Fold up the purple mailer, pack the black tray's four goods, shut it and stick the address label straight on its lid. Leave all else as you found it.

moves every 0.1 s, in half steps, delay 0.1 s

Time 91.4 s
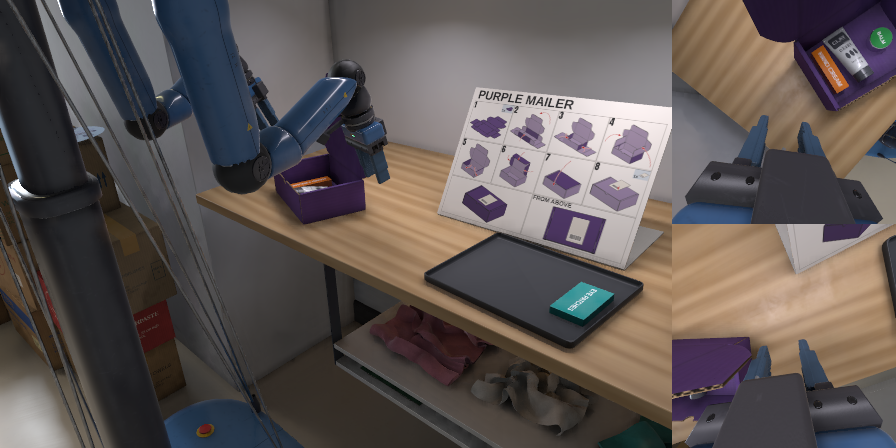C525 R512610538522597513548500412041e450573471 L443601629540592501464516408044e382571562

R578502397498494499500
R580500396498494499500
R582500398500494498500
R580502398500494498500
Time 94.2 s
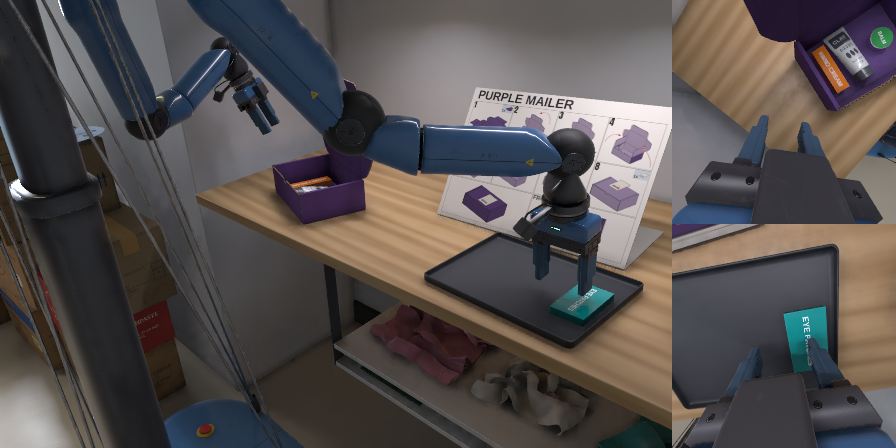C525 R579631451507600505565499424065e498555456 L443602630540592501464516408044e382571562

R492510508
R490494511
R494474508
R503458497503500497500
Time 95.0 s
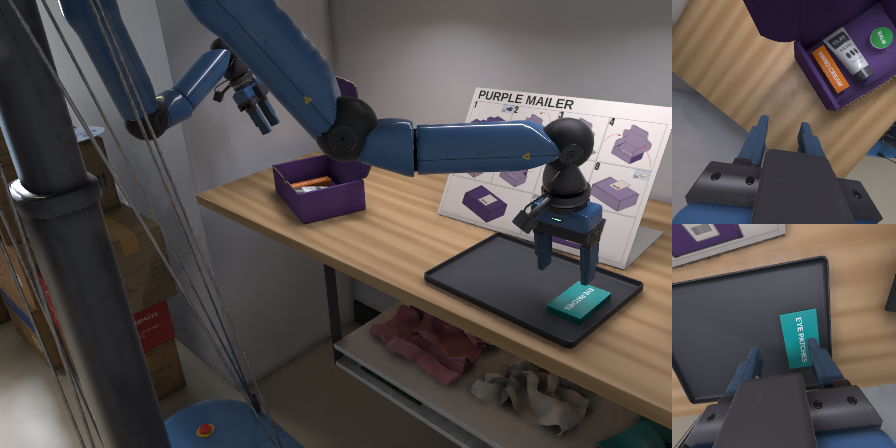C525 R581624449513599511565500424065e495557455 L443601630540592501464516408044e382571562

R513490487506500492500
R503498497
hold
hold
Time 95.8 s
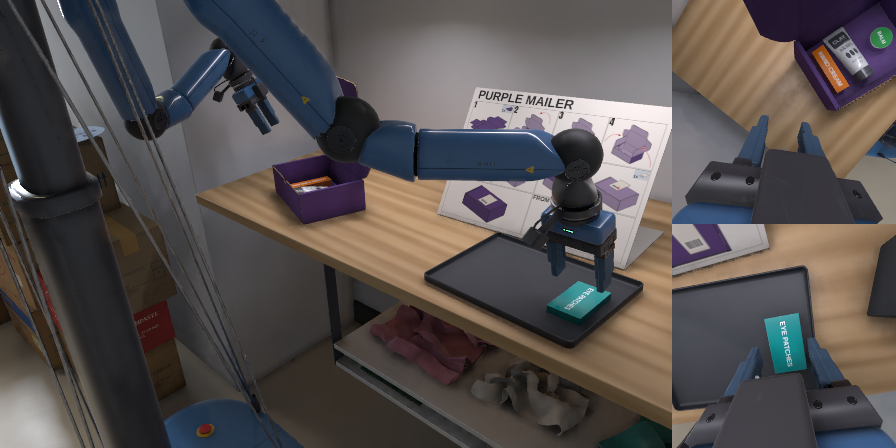C525 R584626444520597517565500424065e496556451 L443601630540592501464516408044e382571562

R500536500
R500532500
R500520500
hold
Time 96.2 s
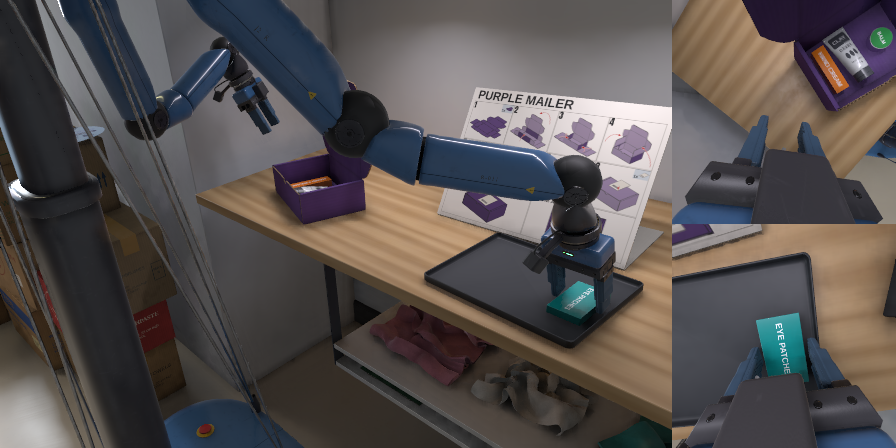C525 R585635444520597517565500424065e499554450 L443601630540592501464516408044e382571562

hold
hold
R498498500500500500485
hold
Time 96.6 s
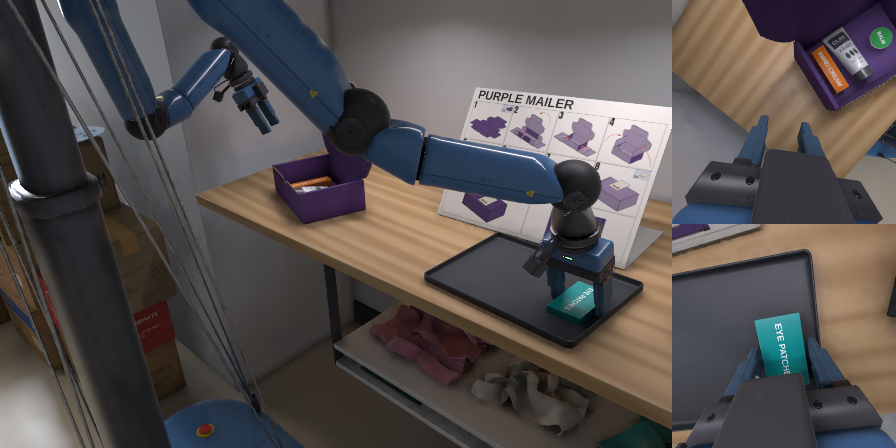C525 R585636444520597517565500424065e499554450 L443601629540592501464516408044e382571562

R500500500
hold
hold
hold
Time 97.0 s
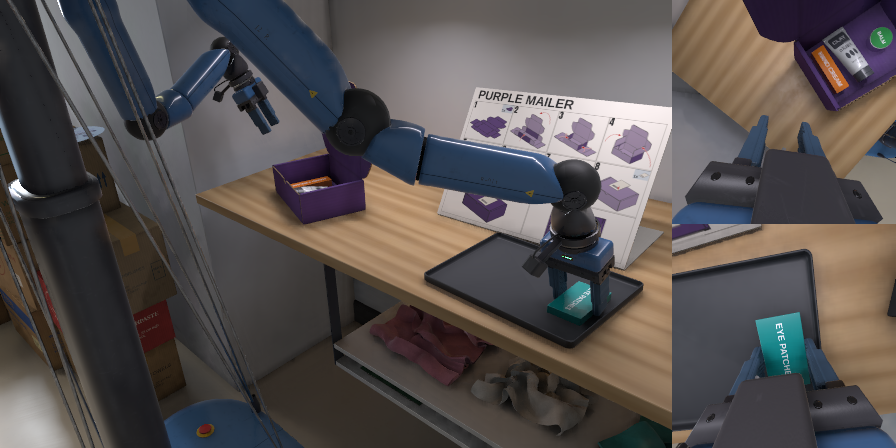C525 R585636444520597516565500424056e499554450 L443601630540592501464516408044e382571562

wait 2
R500464500500500500490
R497428503
R482414521
R465416541
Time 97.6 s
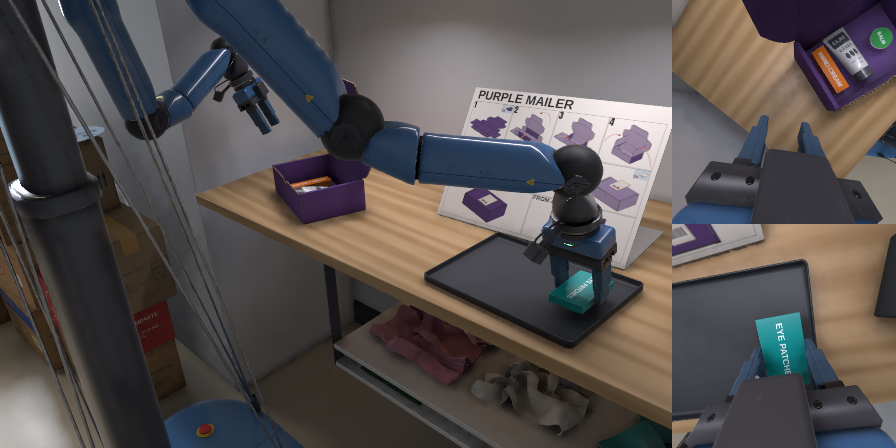C525 R585628444520597516565499424056e496556451 L443601629540592501464516408044e382571562

R447432562500502502500
R430450577500504502500
R419472583500506502500
R412490587502508501500
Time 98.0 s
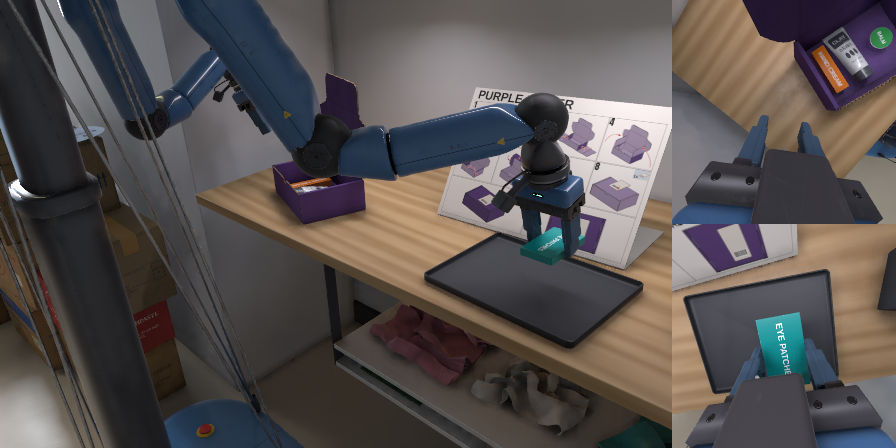C525 R571612459521597515563499422056e478567459 L443601630540592501464516408044e382571562

R408498588502508500500
R408500586500508500500
R408500586500510502500
R408500588502510501500
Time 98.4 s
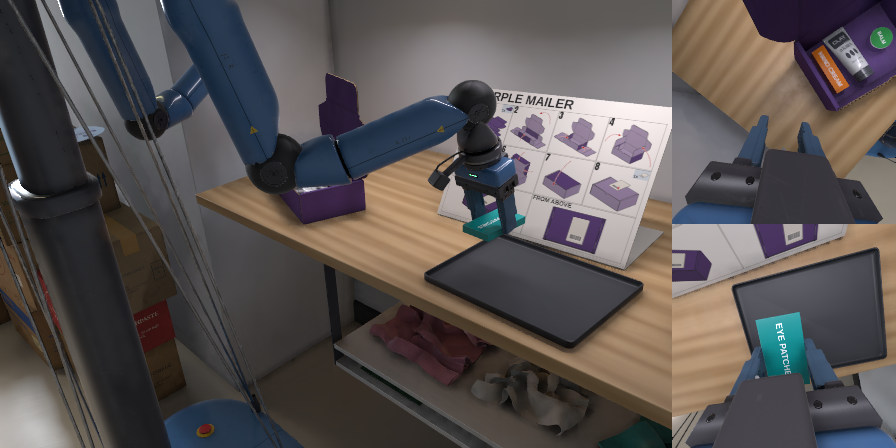C525 R554611476522597514558499419056e463571464 L443601630540592501464516408044e382571562

R408500588502508501500
R410500588500508500500
R410500586500510500500
R408500586502510501500
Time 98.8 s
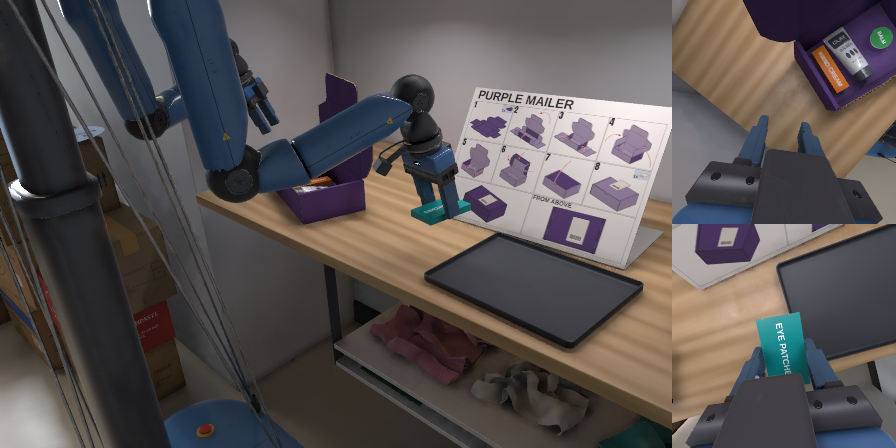C525 R534611495523597512552499414056e447574464 L443601630540592501464516408044e382571562

R408498588502508501500
R408498588502508501500
R408500588500508502500
R410500588500510502500
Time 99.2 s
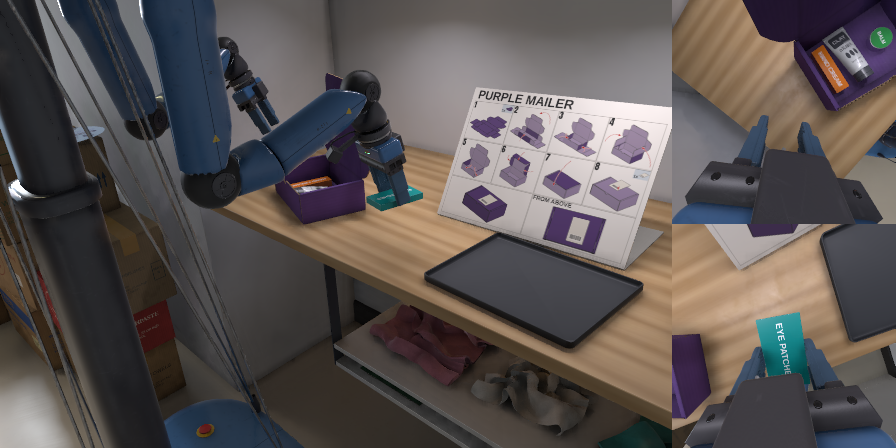C525 R514611514524597511545499411056e439574460 L443601629540592501464516408044e382571562

R410500586502510501500
R408500588502508501500
R415502593500508502500
R425504597500506502500
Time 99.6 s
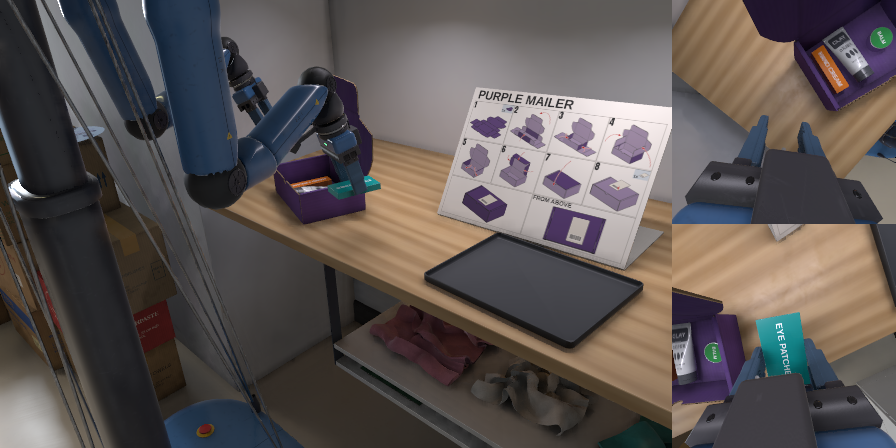C525 R494611533525596510539499408056e442574460 L443601629540592501464516408044e382571562

R440508601500504502500
R457510603
R470512604
R478514598
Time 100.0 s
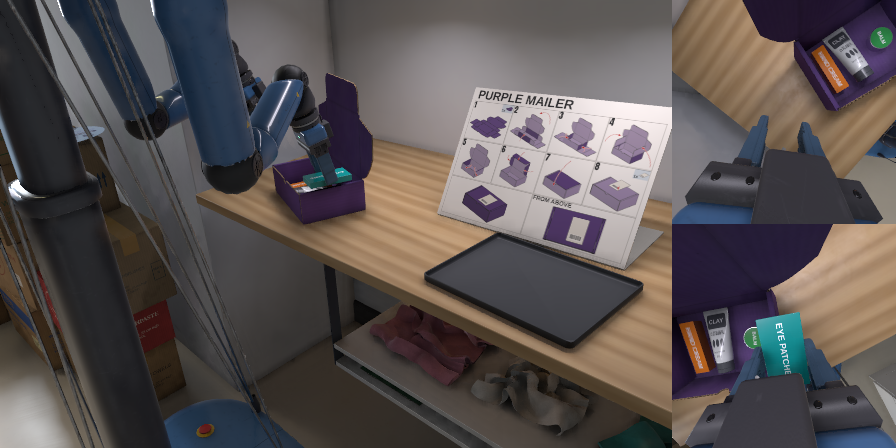C525 R480613558524597508535499406056e447572480 L443601630540592501464517408044e382571562

R486508561502500500500
R495500520
hold
hold
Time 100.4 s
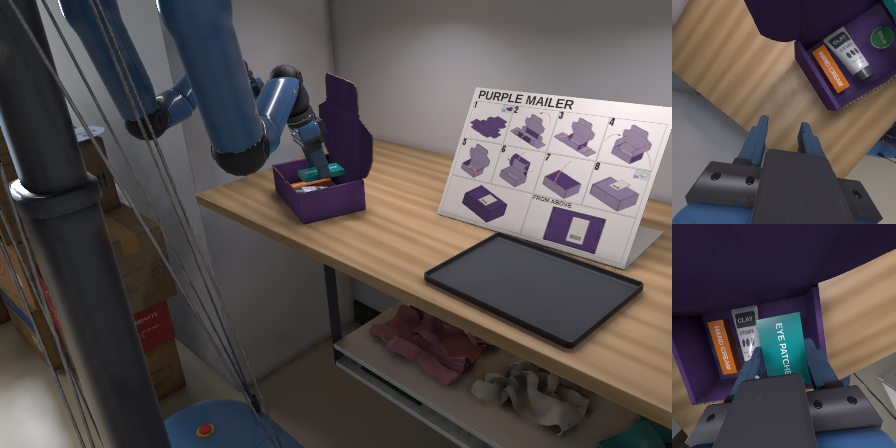C525 R478615569525597509535499406056e448570486 L443601630540592501464516408044e382571562

R500500500
hold
R501514504
R505536503
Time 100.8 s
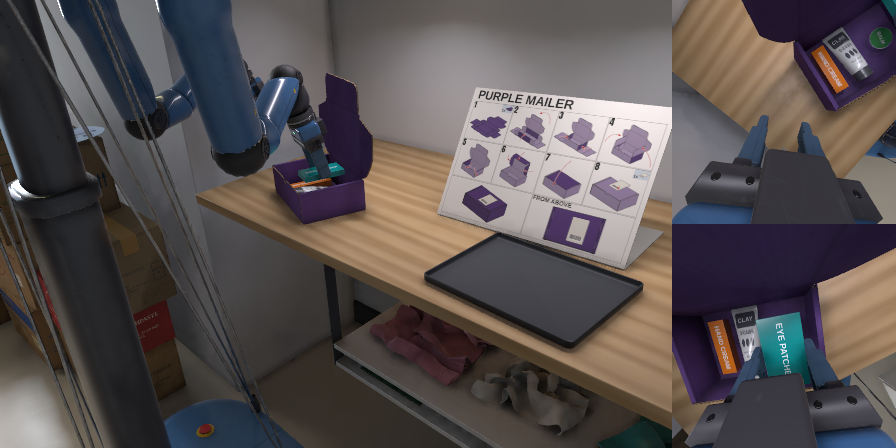C525 R478615569525597509535500406056e448570486 L443601629540592501464516408044e382571562

R506554501
R506562501
R504556499
R502542500
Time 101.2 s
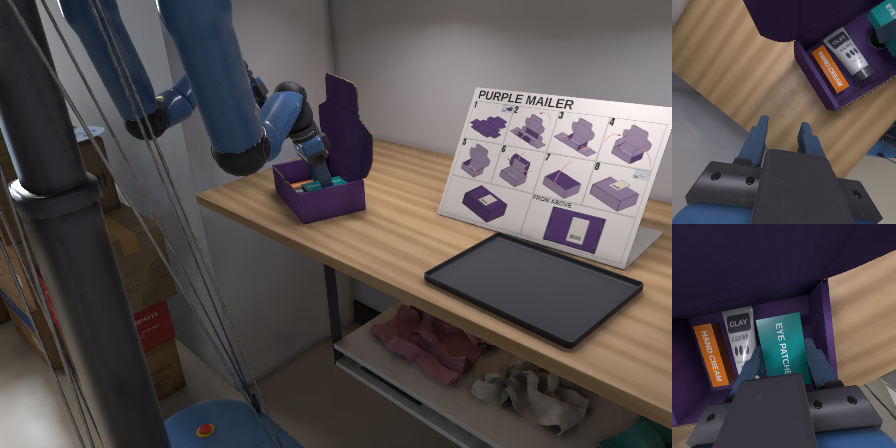C525 R479626569525597508535499406056e448570486 L443601630540592501464516408044e382571562

R500526500
hold
hold
R500500500500500500511 L500498500500500500496
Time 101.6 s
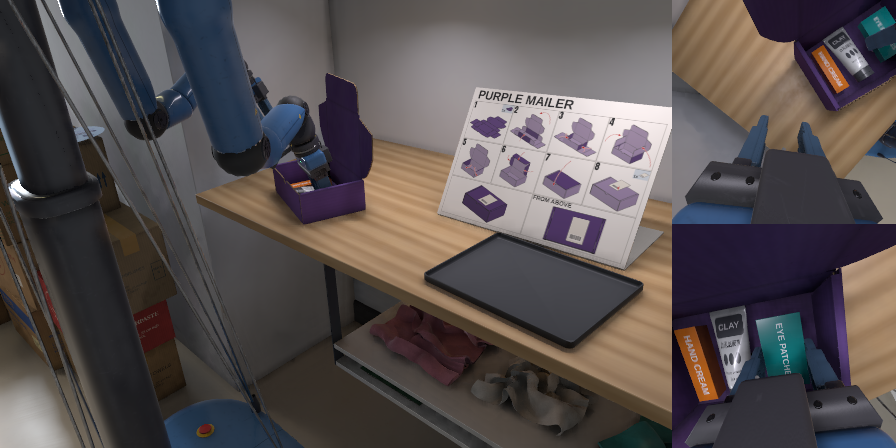C525 R479632569525597509535500406056e448570486 L443601630540592501464516408044e382571562

R500498500
R500496500 L500500500
R500488500
R493450498
R487410491500498500500
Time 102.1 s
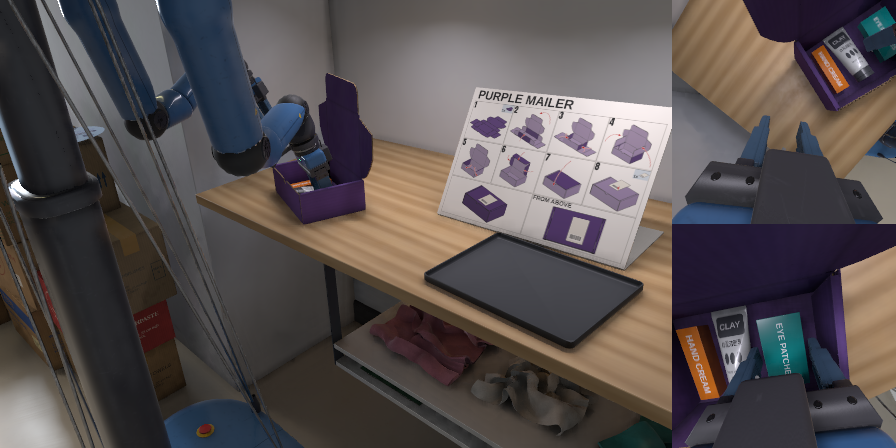C525 R479631570525597509535500406067e448570486 L443601630540592501464516408040e382571562

R490398474500488498500
R494410450499476494500
R502438423497462488500
R509466403495452487500 L500498492500496500500
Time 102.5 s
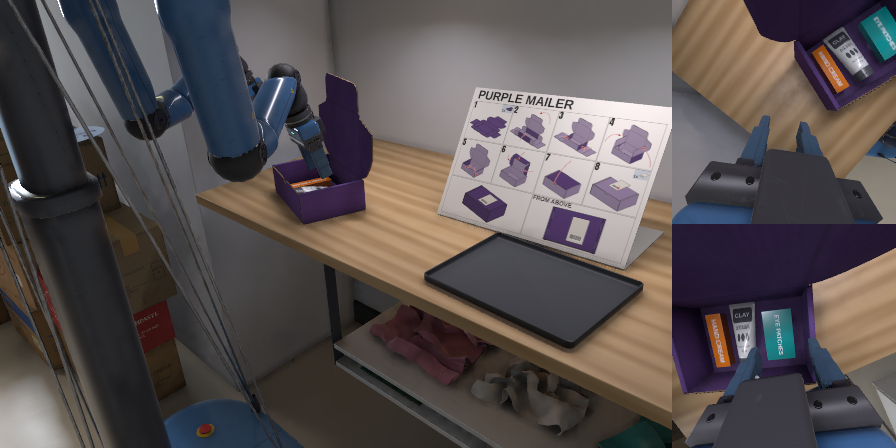C525 R477611564526596512544499410067e447572480 L443601630540592501464516408040e382571562

R512478396494448485500 L499498455500478500500
R511478394494446485500 L498500416500462500500
R509478393496444484500 L496500398500454500500
R507478402496448484500 L495498404500456500500
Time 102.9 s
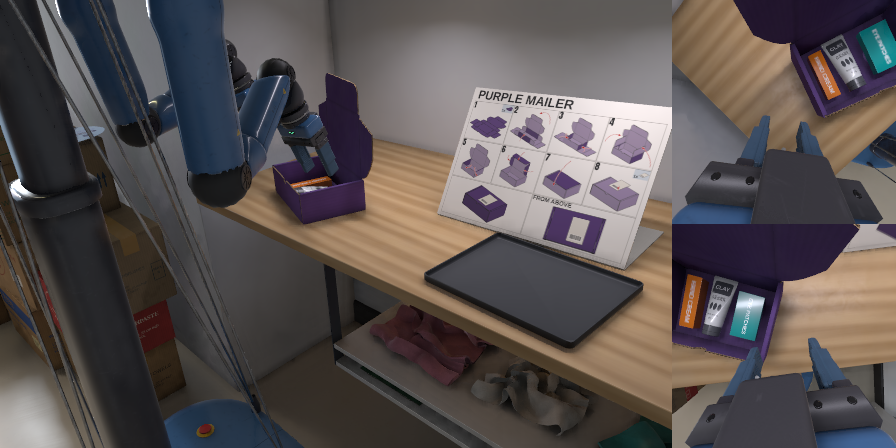C525 R479604542530594519574490434067e442574457 L443602620539592507479516404040e378573553

R504486441498470490500 L496498443500474500500
R502496483 L498500484
hold
R501502506498500500500 L504504507498500500500
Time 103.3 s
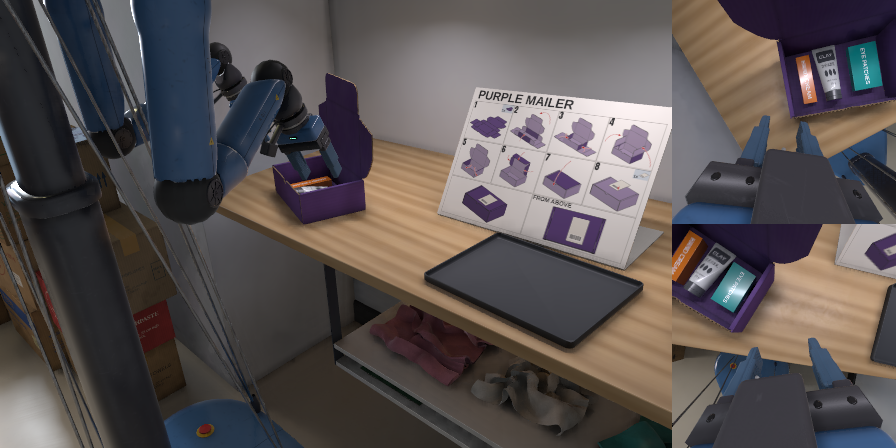C525 R480601528531592526587484454067e435571442 L442601606537592516500517401040e370574542

hold
L499498496
hold
R500500498
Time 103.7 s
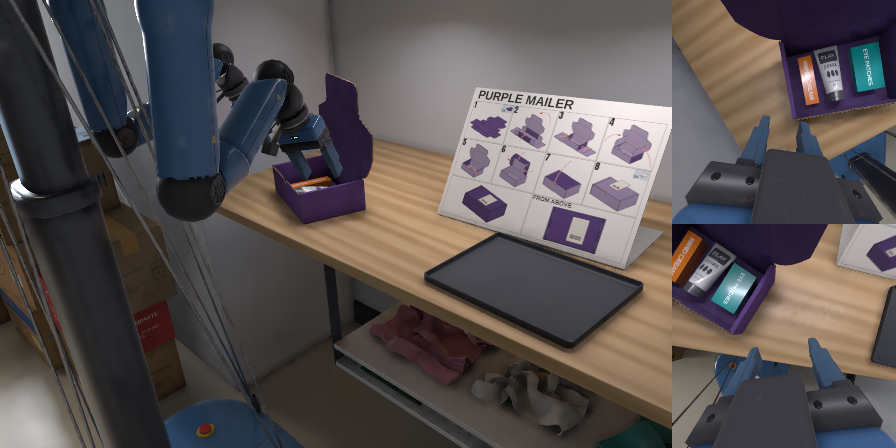C525 R480601529530592525587484454067e435571442 L442601607537592515500516401040e371574542

L500500500
L500500500
hold
hold
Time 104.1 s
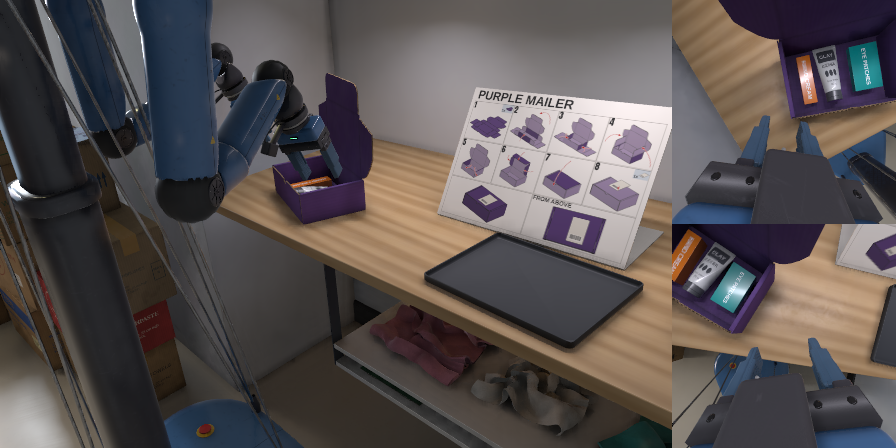C525 R480602529530592525587484454067e435571442 L442601607537592515500516401040e370574542

hold
hold
B499504496
B498512489
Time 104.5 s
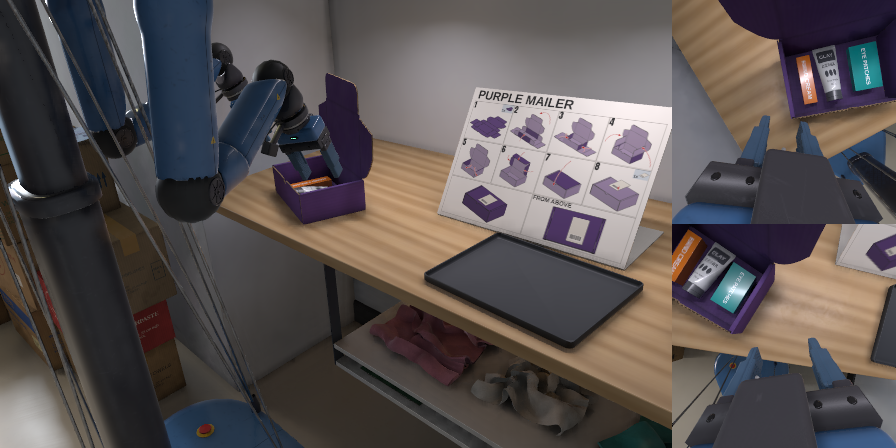C525 R480602529530592525587484454067e435571443 L442601607537592515500516401040e370574542

B498521482
B497529476
B496536470
B496542465
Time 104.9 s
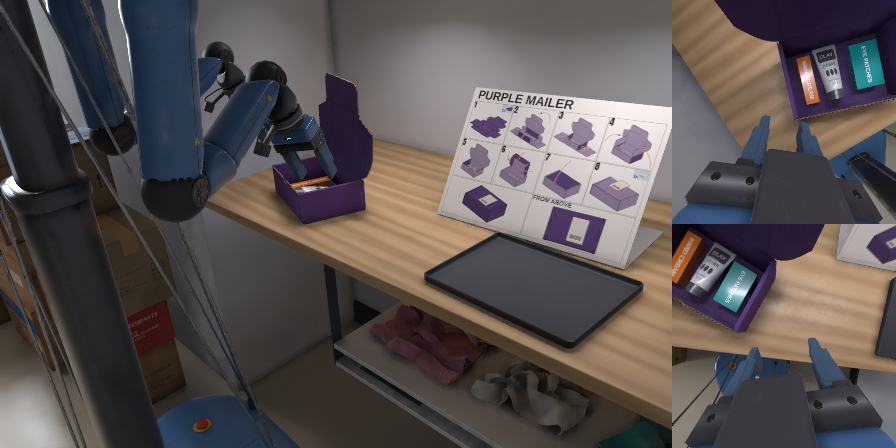C525 R477602529531592524585484450067e427571446 L443601609537592513495516401040e367574549

B496546461
B495548458
B495548458
B496548459
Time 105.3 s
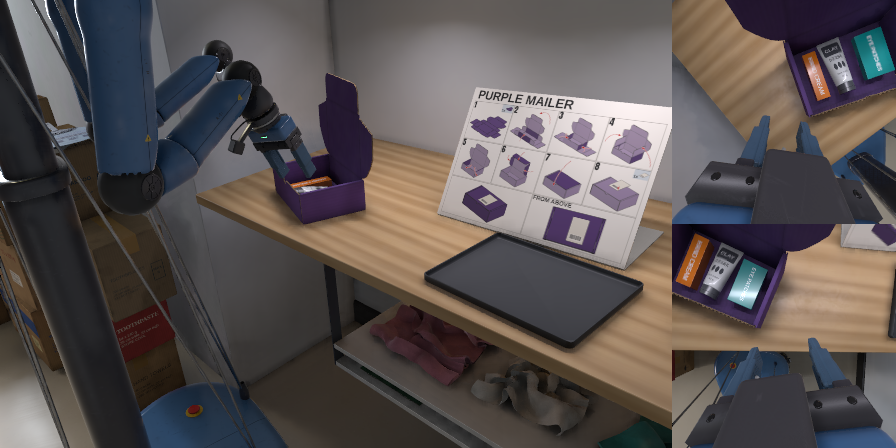C525 R464602534535592519577484439067e402571459 L441601618539592508482516403040e358574570

B496547460
B496543463
B496537467
B496531473
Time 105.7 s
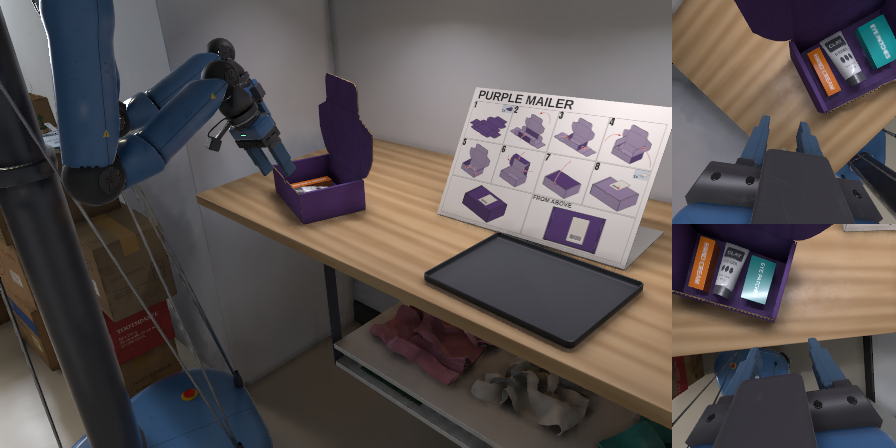C525 R456601539537592515570484431067e388571469 L442601625539592504471516406040e354574583

R503500495500500500500 B497524480
B498515486
B499506493
hold
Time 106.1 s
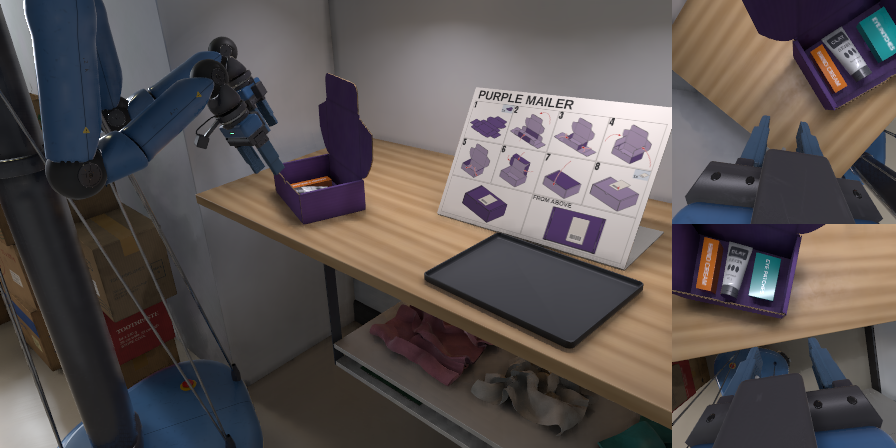C525 R450601542538592512565483426067e378571477 L442601629540592501465516408040e352574593

hold
hold
hold
hold
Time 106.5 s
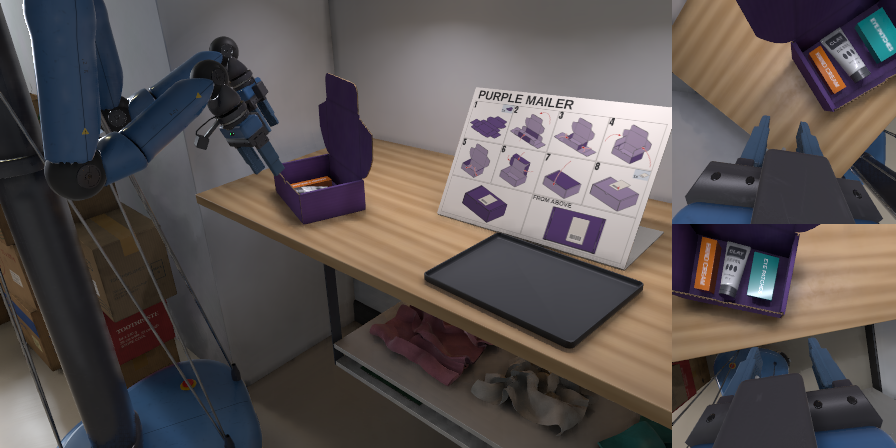C525 R451602541537592513565484426067e378571477 L443601628539592501465516408040e353574593

R535486500501478496473 L522476499502520491500
R573472497504458491500 L546452495503542485500
R587468495504452491500 L556444495502550483500
R585468496503450489500 L561450496500550484500
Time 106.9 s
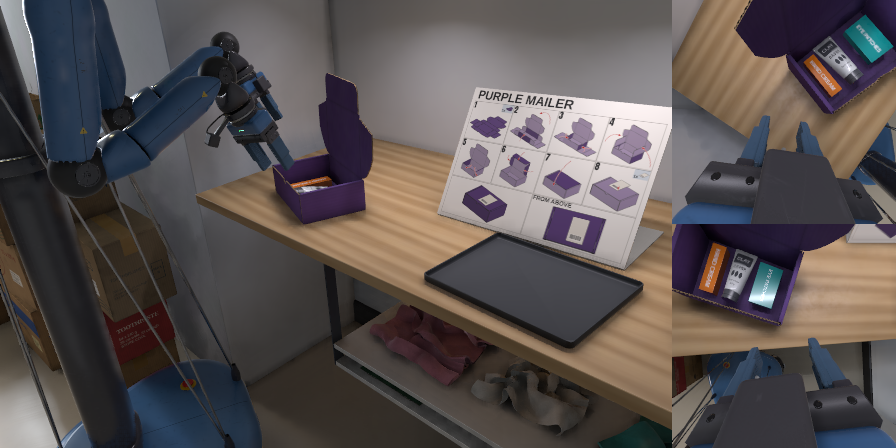C525 R461598541537590522579482441060e380573485 L449594628546589493448521417040e359574597

R583468496503450489500 L566456502497550488500
R582468497503452489500 L569464512495550495500
R582468499503452489500 L571472520490550500500
R581470503504450493500 L574480523487548507500
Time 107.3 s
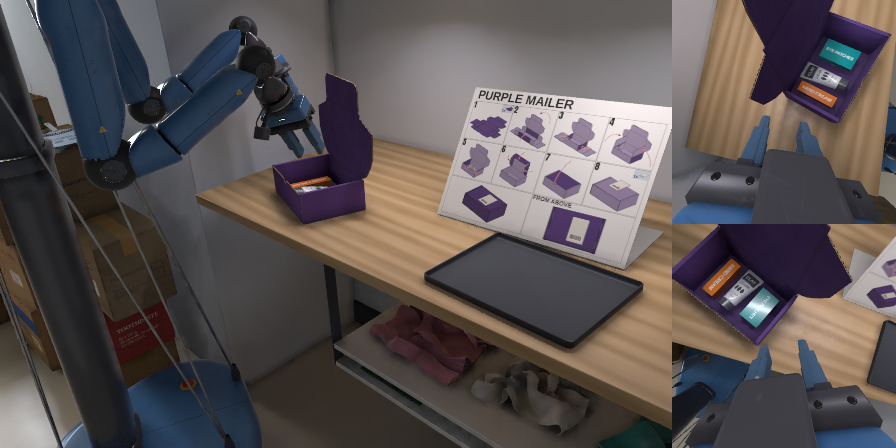C525 R477591540534587537592477469040e390574492 L462586628547585476425524439040e373571606

R580474509504450499500 L565498515487538513500
R580476516503450503500 L553518499486528518500
R577480522504452509500 L533536484488516519500
R570484526503454514500 L517542475493504520500
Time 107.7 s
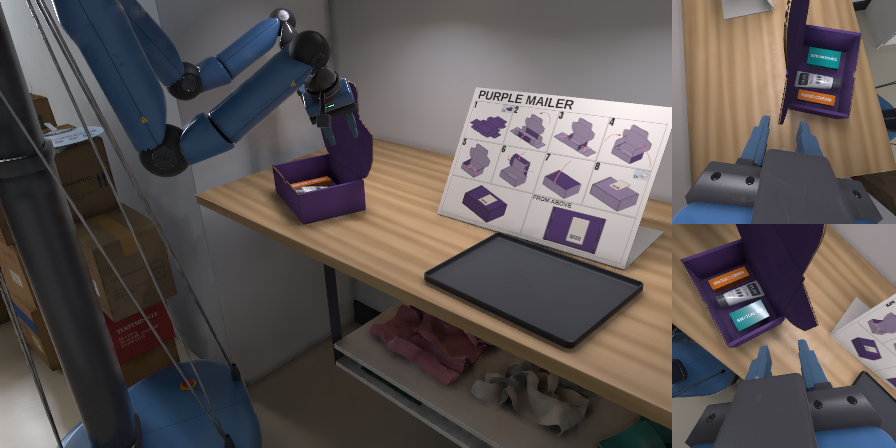C525 R498585543514585551597477511040e422568499 L478587631526584453407508464040e397559619

R553498530500462518500 L504528483497500513500
R533516533499474521500
R510534533495486522500 L496500501500498500500
R493542529493496520500
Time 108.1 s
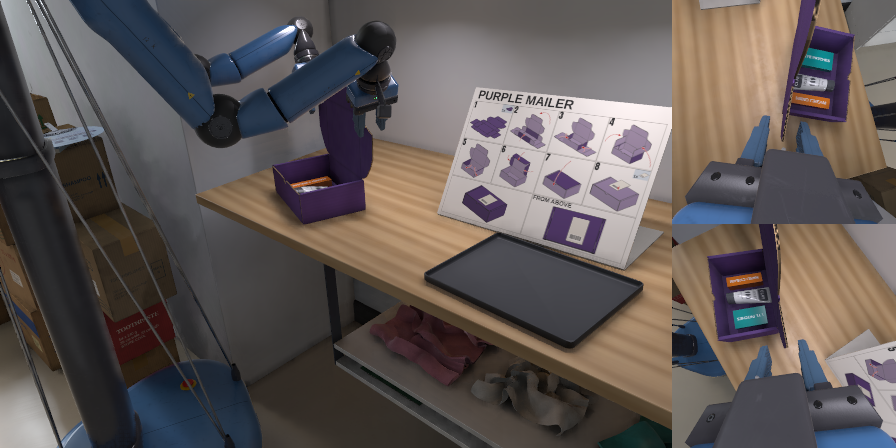C525 R508586549490584553593490534040e439560503 L479592628518585451406500465040e399558619

R492528516495502512500
R497508505
L500498498
hold
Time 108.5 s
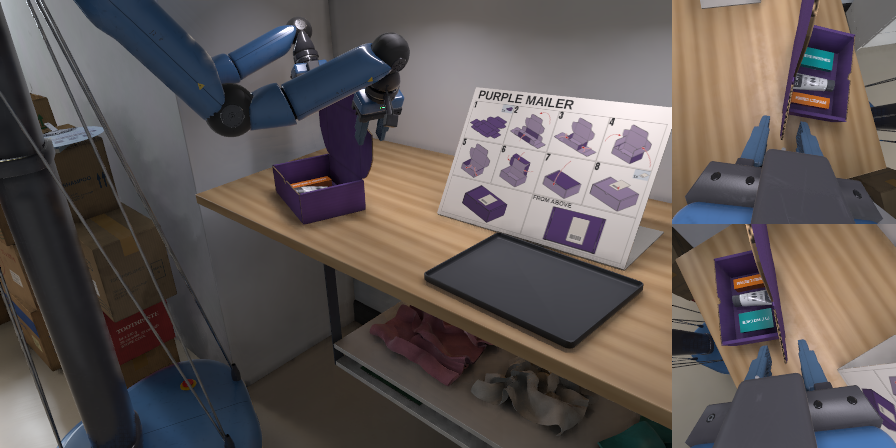C525 R507592554481585550593500536040e442558506 L479592628519585451407500464040e399558619

hold
hold
L500500502
L503500503
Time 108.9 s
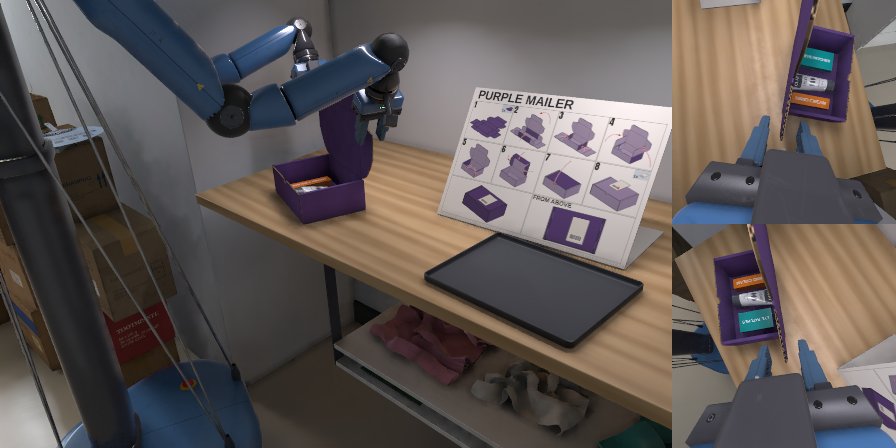C525 R507592553481585550594500535040e442558506 L479592628519585451407500464040e399558619

hold
R500500500
hold
hold
R500498500500500500460 L498500500500500500460
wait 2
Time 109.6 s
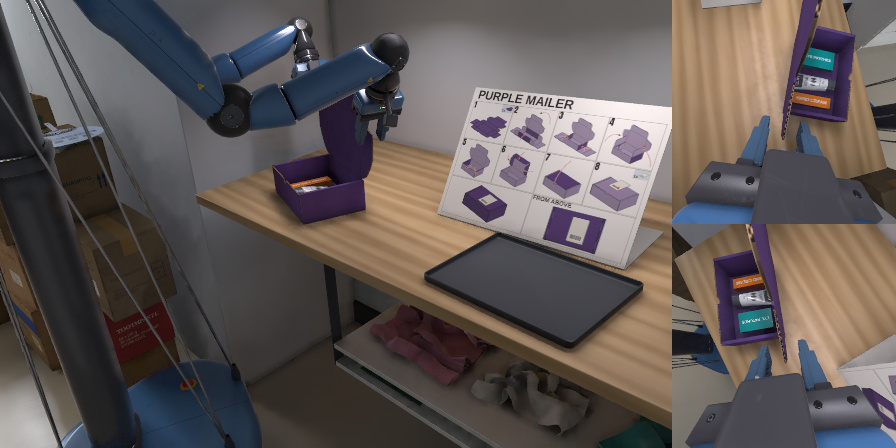C525 R507592553481585550594500535040e442558506 L479592628519585451407500464040e399558619

hold
hold
hold
R498500500
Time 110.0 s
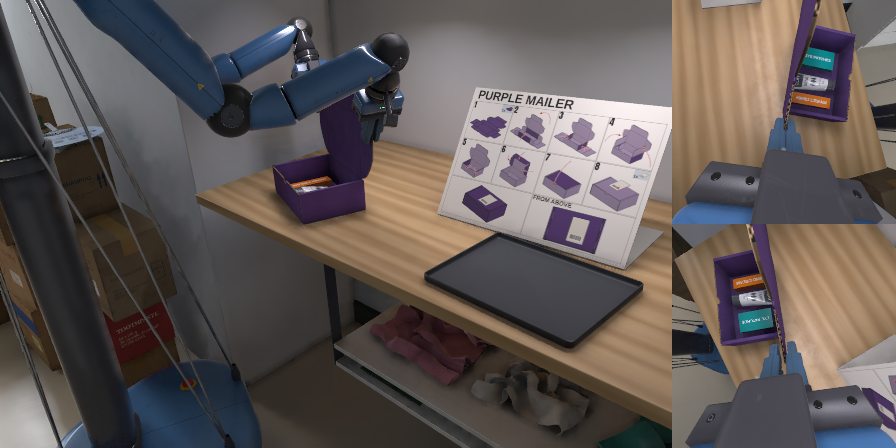C525 R507592553481585550594500535005e442558506 L479592628519585451407500464003e399558619

hold
hold
hold
R487502499501522498500 L490500492499478496500
R474502496503544495500 L478502485501456494500
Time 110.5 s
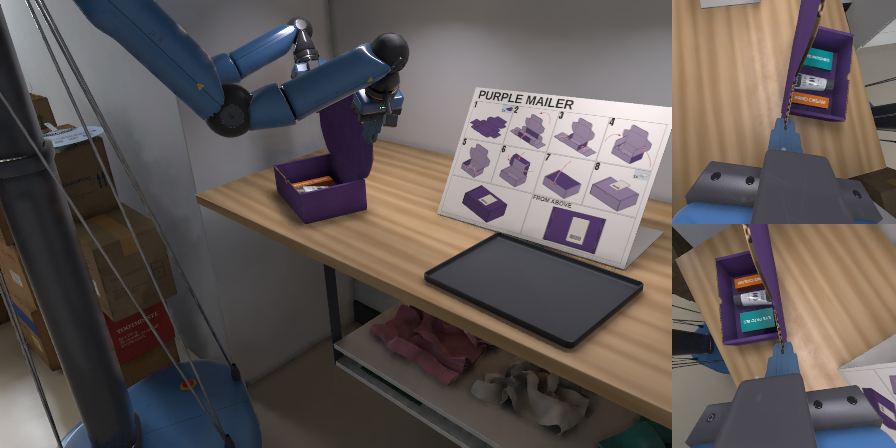C525 R507592553482585550594500533002e439560505 L479592628520585451407500462002e397560618

R466502494504550493500 L468502479501450494500
R464504496505550495500 L470502478501450494500
R467504502505550497500 L476504477499450494500
R470506505505550497500 L480504476498448492500
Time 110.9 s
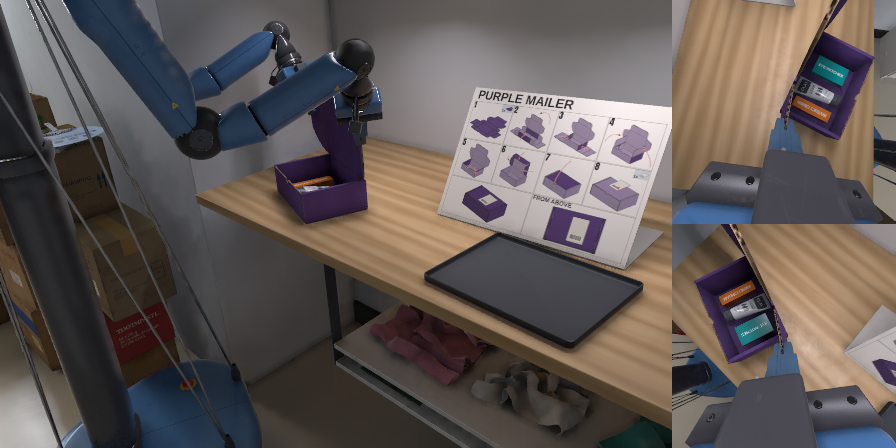C525 R501592552504584555600495500002e425567502 L473592625539584462425505434002e384567611

R471506507507550494500 L483504473498450492500
R471506507507550494500 L483506473498452490500
R471508509509550496500 L483506473498452490500
R471508509509548496500 L483506471496452491500
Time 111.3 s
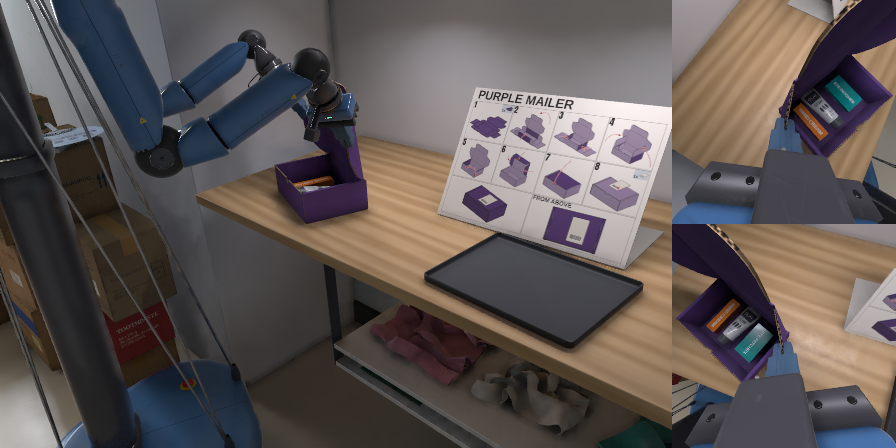C525 R495593552529580552592492461002e406572498 L469593621556580481458508410002e367573600

R472510511511548493500 L487508472495452489500
R472510513513548493500 L489508472495454487500
R472510513513546495500 L489510472494454485500
R474512512515546494500 L489510472494454485500
